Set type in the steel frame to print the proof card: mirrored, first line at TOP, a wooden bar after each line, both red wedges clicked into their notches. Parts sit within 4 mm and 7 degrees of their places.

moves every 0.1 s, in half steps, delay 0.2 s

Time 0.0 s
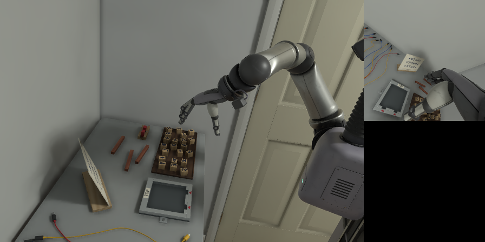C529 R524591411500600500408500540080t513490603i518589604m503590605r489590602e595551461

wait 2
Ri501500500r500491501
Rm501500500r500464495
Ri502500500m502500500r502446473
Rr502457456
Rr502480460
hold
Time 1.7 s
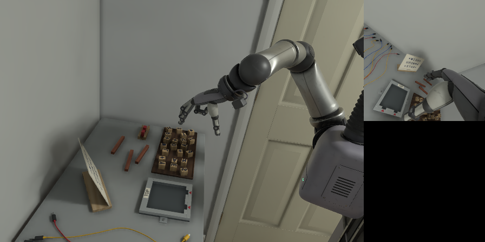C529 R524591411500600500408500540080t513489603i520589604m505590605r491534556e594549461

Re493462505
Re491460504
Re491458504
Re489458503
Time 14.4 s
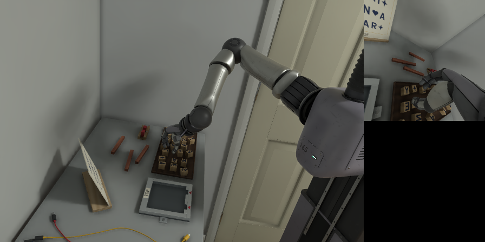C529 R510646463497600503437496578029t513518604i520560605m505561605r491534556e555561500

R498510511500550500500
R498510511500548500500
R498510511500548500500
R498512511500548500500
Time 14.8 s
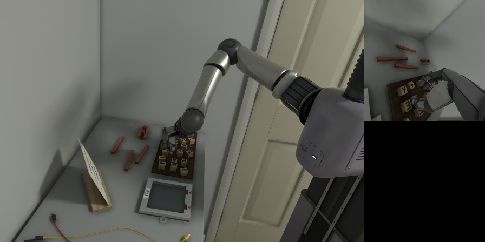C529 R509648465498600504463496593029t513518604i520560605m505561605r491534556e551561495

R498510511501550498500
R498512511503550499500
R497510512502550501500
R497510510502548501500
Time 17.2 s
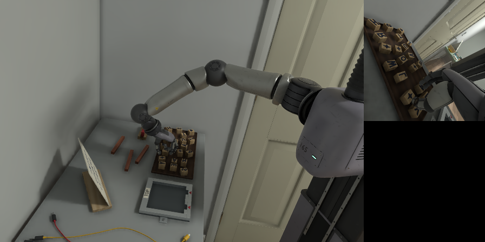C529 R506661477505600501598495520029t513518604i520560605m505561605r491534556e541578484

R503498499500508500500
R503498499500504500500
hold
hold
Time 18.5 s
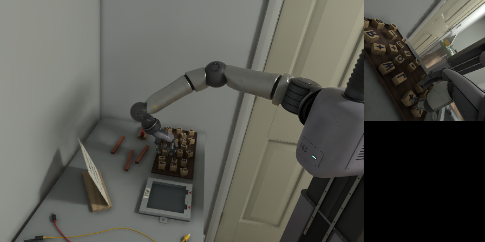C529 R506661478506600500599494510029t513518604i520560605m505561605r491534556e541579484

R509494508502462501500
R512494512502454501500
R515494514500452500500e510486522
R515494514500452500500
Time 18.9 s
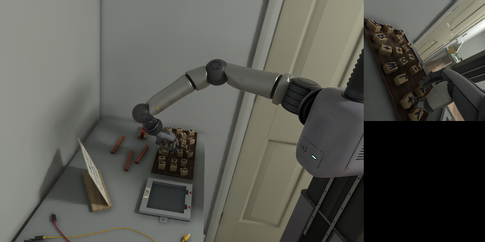C529 R507660479505600501596494527029t513518604i520560605m505561605r491534556e542578485

R517494515500452500500
R517496515500452500500
R517496515500452500500
R517496515500452500500
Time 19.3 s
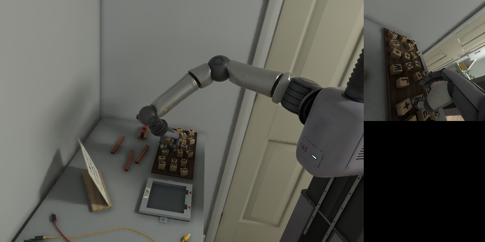C529 R510660482505600503584495554029t513518604i520560605m505561605r491534556e544575488

R517496515500452500500
R517498515500452500500
R517498515500452500500
R517500515500452500500
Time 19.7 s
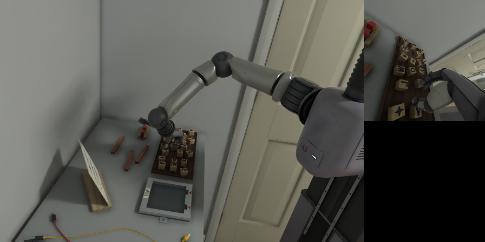C529 R512660484504600504568495573029t513518604i520560605m505561605r491534556e547572492

R517500515500452500500
R517500515500452500500
R517500515500454500500
R517500515500454500500
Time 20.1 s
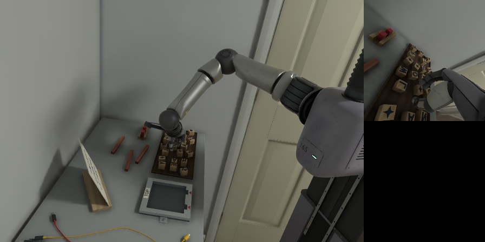C529 R515660487503600505541495591029t513518604i520560605m505561605r491534556e551571497

R515500514502452501500
R516500512501452503500
R513502510499452502500
R512502507500458500500
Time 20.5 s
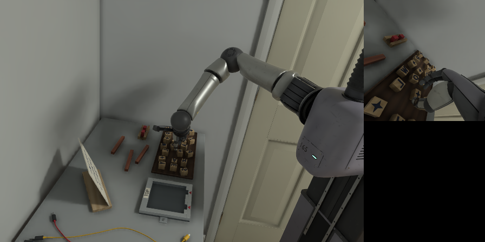C529 R518660490501600506514494599029t513518604i520560605m505561605r491534556e556570502

R509500505500464500500e538514529
R503498502500476500500e529514522
R502498501500484500500
hold
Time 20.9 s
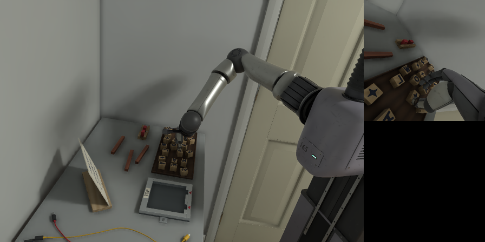C529 R519660492499600505490495599029t513518604i520560605m505561605r491534556e563571508

hold
R501500498
hold
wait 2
R499498497500492500500i500501500
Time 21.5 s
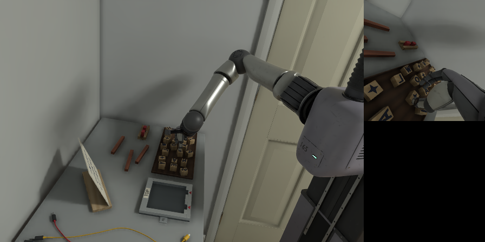C529 R519660492499600505485495599029t513518604i520560605m505561605r491534556e565573509

R499498495500482500500t500505500i500499500m500498500r500500499
R494496490500470500500t500499500i500501500m500501500r501500500
R491496488500460500500t500504500i500498500m500498500r500500499
R487494483500454500500t500498500i500500501m500500501r500500501
R484494479500452500500
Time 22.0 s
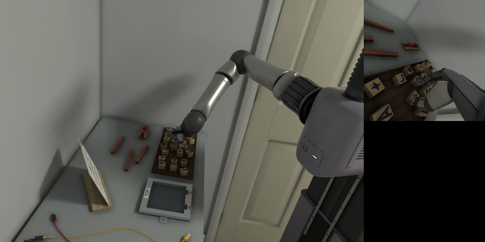C529 R519660491499600505476495597027t513520604i520560605m505560605r492534555e567573510

R484494479502450501500m500501500
R483496478502450501500
R483498478500450500500
R483496478500452500500
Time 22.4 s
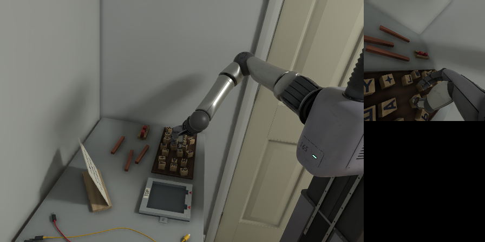C529 R516659488498600504450495587029t513519604i520560606m505560606r492534556e571575513

R483498478499452502500
R483498478499452502500
R484500476500450500500
R484500476500450500500
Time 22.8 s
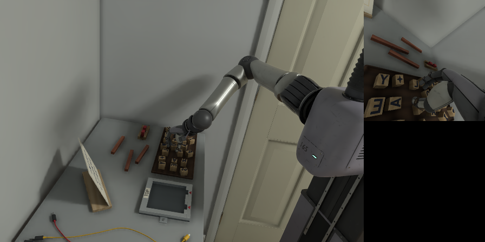C529 R514659485497600504430495571029t513518604i520560606m505560605r492534556e577579516

R483500478500450500500
R483502478499452502500
R482502480499452502500
R482502480500452500500
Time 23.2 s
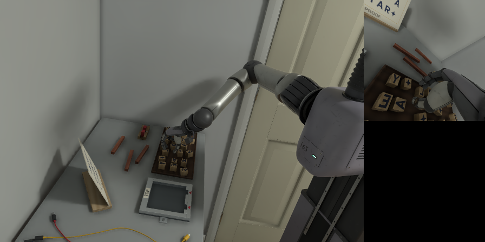C529 R510659482496600502412495547029t513518604i520560606m505560605r492534556e583583517

R483502481500450500500
R487502483500452500500
R490502485500456500500
R493500489499464502500
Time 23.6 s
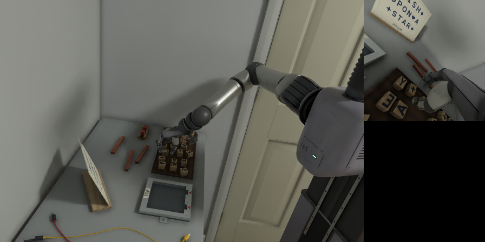C529 R507660478495600501402495520029t513518604i520560606m505560605r492534556e585585518

R497500494500474500500
R498498496500484500500
R499500497500492500500
hold
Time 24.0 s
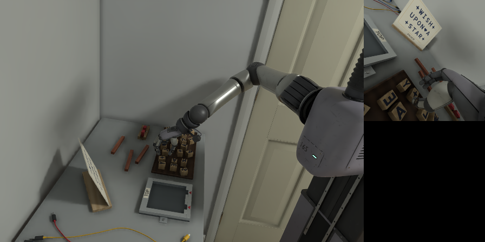C529 R506660476495600499400495495029t513518604i520560606m505560605r492534556e586585518

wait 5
R499498497
hold
hold
hold
R501508503500498500500
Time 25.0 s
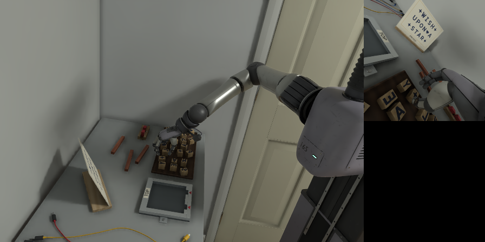C529 R505660476495600499401495490029t513518604i520560606m505560605r492534556e586584518

R502516508
R502524508
R501526505
R502522501502498501500
R501518498
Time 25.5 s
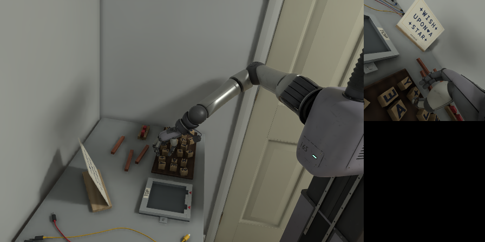C529 R505663477495600499401495489029t513518604i520560606m505560605r492534556e585584518

R501510498
R501504498500500500500
Ri500500499
Rt500504500i500498499m500496500
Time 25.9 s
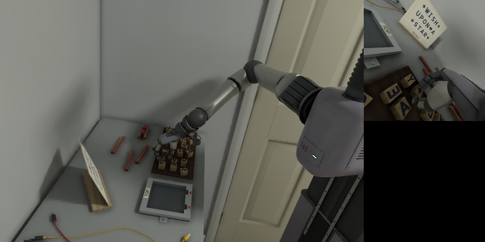C529 R505666477494600500401494489029t513518604i520560606m505560605r492534556e582583517

Rm500495500
Rt500504500i500501500m500495500
Rt500504500i500501500m500495500
Rm501500500
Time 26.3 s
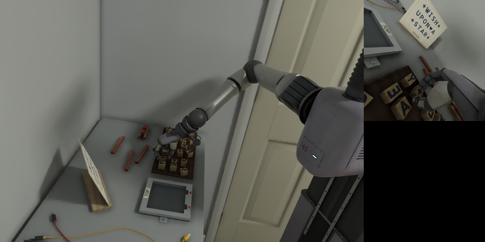C529 R505666478495600499401495489025t513521604i520559605m505558605r492534556e582583517

Rt500501500i500499500m500499499r500500499
Rt500505499i500497500m500497499r500500498
Rr500500497
Rt500506499i500497500m500495499
R498494499i500497500r500500498
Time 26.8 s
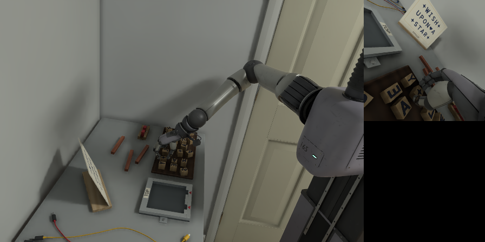C529 R506666478495600499401495489022t513523604i520559605m505556605r492534555e582583517

R498486499t500506499r500500498
R501474498t500507499m500495499r500500498
R501462498t500505499i500498500r500500498
R500458493500502500500t500505498i500497499m500497499r500500498
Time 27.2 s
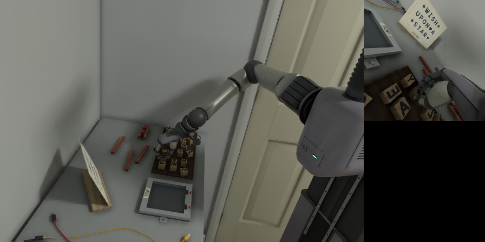C529 R505666478495600500401495489016t513526604i520555605m506553605r492534552e583583517

R498462483t500504498i500497499m500497499r500500498
R498472464500504500500t500499501i500497500m500497501r500500505
R497480442500506500500i500498501
R493484417500508500500i500498501m500497501
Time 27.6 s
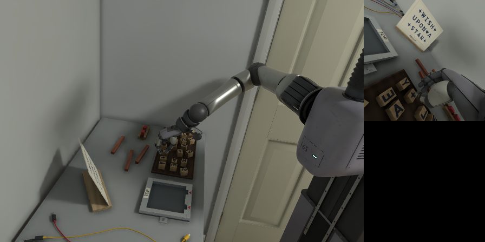C529 R505660477495600499401495489006t513532603i520553605m506549604r492534550e587585518

R493486398500508500500t500501501i500496500m500496500
R495490418500506500500t500503501i500495500m500495500
R498496452i500495500
R500498484500502500500t500504500i500495500
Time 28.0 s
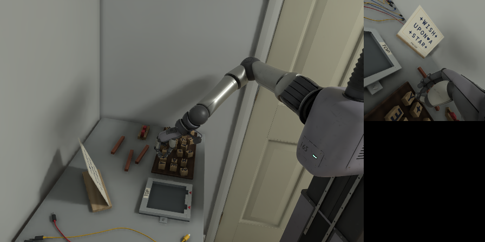C529 R504656465495600499400495493004t513530604i520550605m506545605r492534555e576578515

R502498497
Rt500506498i499498499m499497499r500500499
Rt500509497i499497499m499495498r500500497
Ri499497499
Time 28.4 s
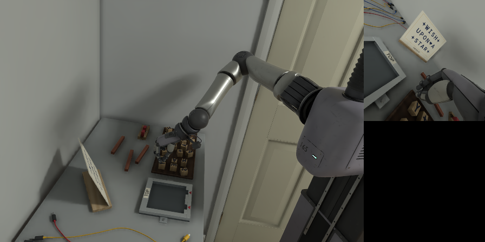C529 R504656459495600500400495495000t513534605i520544605m506542605r492534555e569574512

R501500505t500505498i500499499m500499499r500500499
R503500515t500495500i501507500m501508500r500500501
R503504534500502500500t500485501i501514501m500516501r500500502
R505510554t500483500i501514500m500516500r500500502
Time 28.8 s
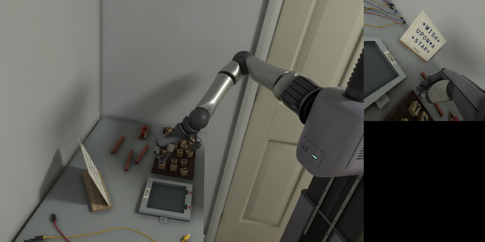C529 R504656459495600500400495495000t513536604i520543605m505541605r492534553e569574512

R506516569500504500500t500487500i500511500m500512500
R507522571m500506500r500500501
R506524564
R505520547500502500500
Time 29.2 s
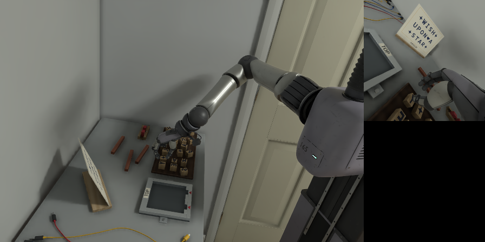C529 R505657467495600500400495496024t513521604i521557605m505557605r492534555e577579516

R502512532
R502508517
hold
R501502503
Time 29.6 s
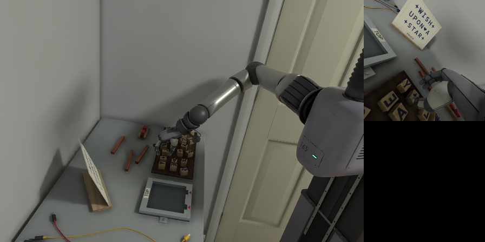C529 R505661476495600499400495498029t513519604i520560605m505560605r492534555e585584518

hold
hold
hold
R499508497500502500500
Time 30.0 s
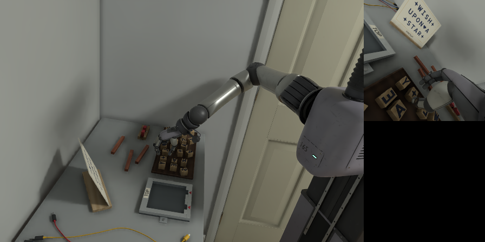C529 R505662478495600500400495498029t513518604i520560605m505560605r492534555e586585518

R499516497
R499522497502502501500
R501524498
R501520498
R501516498
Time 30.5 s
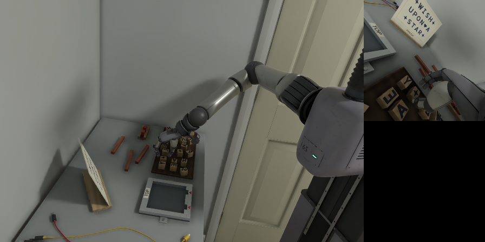C529 R505664478495600500400495499029t513518604i520560605m505560605r492534555e583583517

R501510498
hold
hold
Rt500503500i500496500m500495500
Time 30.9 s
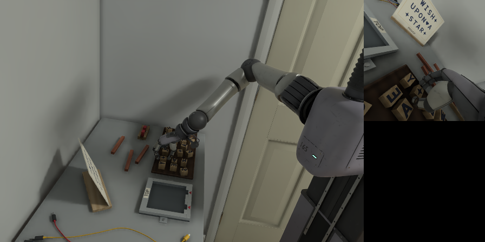C529 R505667478494600500400494499029t513518604i520560605m505560605r492534555e579581516

Rt500504500i500495500
Rm500495500
Rt499504500i500495500m500494500
Rt500501500i499499500m500499499
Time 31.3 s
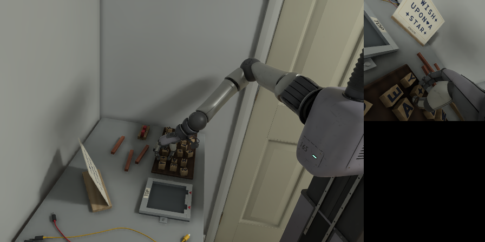C529 R506668478495600500400495499024t513520604i520557605m505557606r492534555e579581516

Rt500505499i499498499m500498498r500500499
Rt501509498i499497499m500497498r500500497
R501492498
R501484498i500496499m500495499
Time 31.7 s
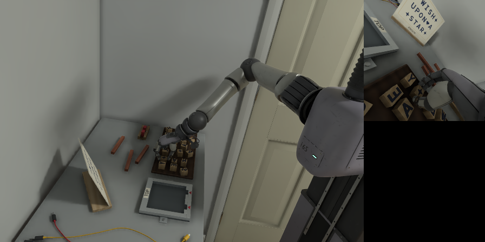C529 R506667478495600500400495499021t513521604i520555605m505555605r492534555e579581516

R499470497r500500498
R499460497r500500498
R500456493r500500498
R500460484500502500500
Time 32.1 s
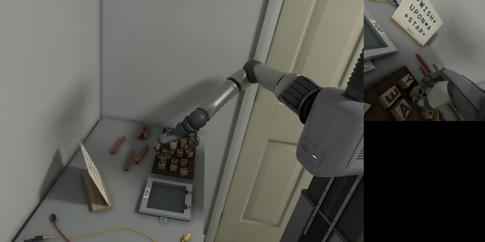C529 R505664478495600500400495499020t513522604i520555605m506555605r492534552e582583517

R498470464r500500498
R494480443500504500500
R493484417500504500500
R490486399500504500500r500501498
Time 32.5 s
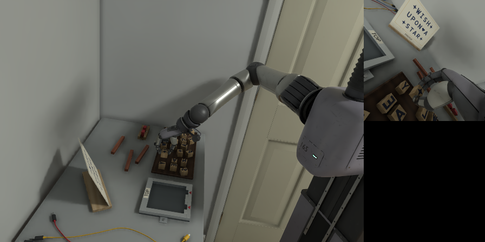C529 R505658474495600500400495500020t513522604i520555605m506554605r492534550e585585518

R491490386500504500500
R490494376500504500500
R491498369500504500500
R491502369r500501499e395478394
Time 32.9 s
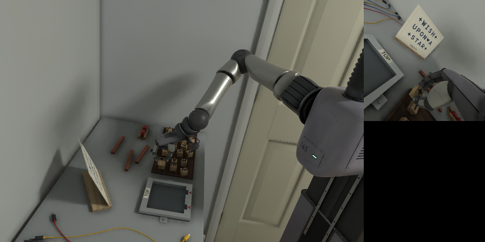C529 R503656458494600501400494502020t513522604i520555605m506554605r492535548e567573511

R493508370498504499500e409494391
R493512373e421506389
R493514385500504500500e434508394
R494514399500504500500e451514409
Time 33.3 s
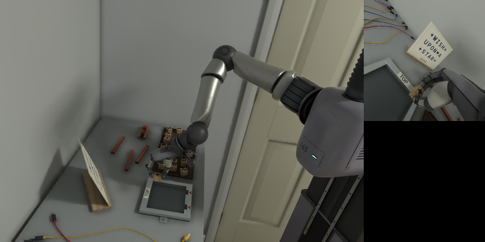C529 R501657436495600501400495505020t513522604i520555605m506554605r492536547e548567493

R496512424
R499508446
R500504468499502502500
R501502482
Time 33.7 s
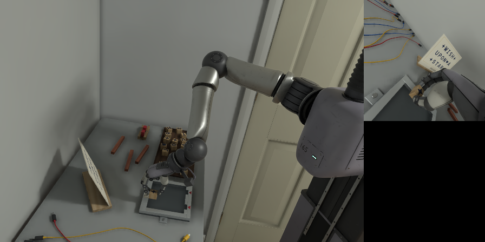C529 R500660420495600501400495507020t513522604i520555605m506554605r492536547e538569476

R501500491
hold
hold
hold
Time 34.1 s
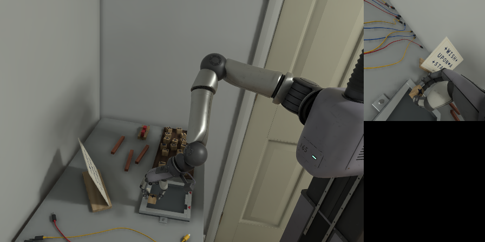C529 R500660416495600500400495508020t513522604i520555605m506554605r492536547e536570472

R501504498500494500500
R498512499500490500500
R500522500
R501528498500494500500
R502528497
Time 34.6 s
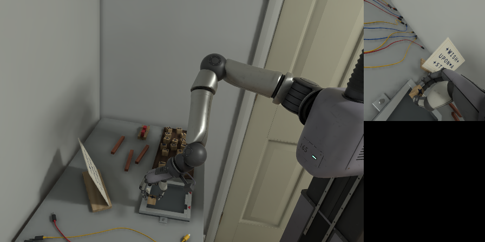C529 R500661416495600500400495505020t513522604i520555605m506554605r492536547e536570472

R500522496
R501514494500500500500
R502508492t500506499i500498500m500497499
R501504494t500502500i500499500m500499500
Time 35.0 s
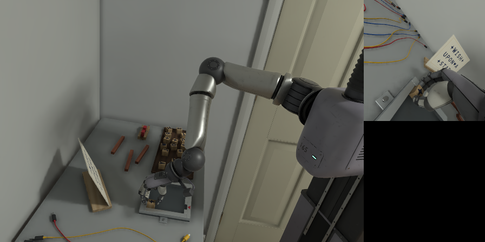C529 R499666416495600500400495502020t513522604i520555605m506554605r492536547e536573471

Rt500499500i500501500m500501500
Rt500498500i500502500m500502500
R502498497t500497500i500503500m500503500
R502494497t500498500
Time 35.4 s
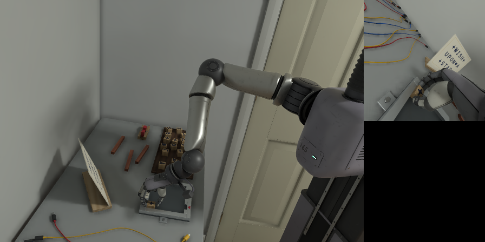C529 R499667416495600500400495503023t513520605i520556605m506556606r492536547e535574470

R501488498t500499500i500502500m500503500r500499502
R501480498t500501500r500499504
R502474501t500501500i500501500m500502500r500499504
R501472505500504500500t499500500r500499505
R504474514503510499500t500499500r500499505
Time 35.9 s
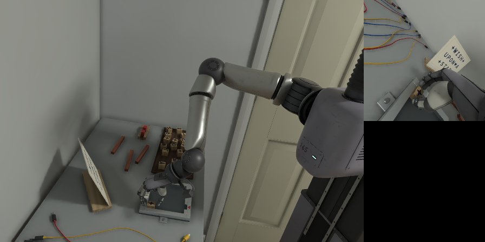C529 R499666415495600500400495503028t513518604i520559605m506559606r492535548e536573470

R504478533503516499500
R505484554503522499500e514494536
R508488581503526499500i500501500r500500501e522494557
R508488605504528500500e532496572
